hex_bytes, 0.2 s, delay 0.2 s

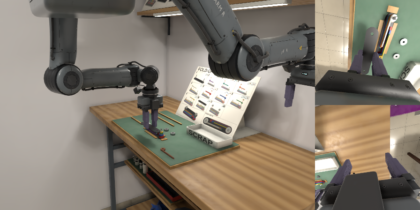R 466 228 779, 0 100 0, 51 0 -86, 94. L -29 372 1005, 0 100 0, 86 0 51, 28. Base. Camera 452, 0 28 96, 100 0 0

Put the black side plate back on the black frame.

80080080080080080000088989C80F800800800C11800800800
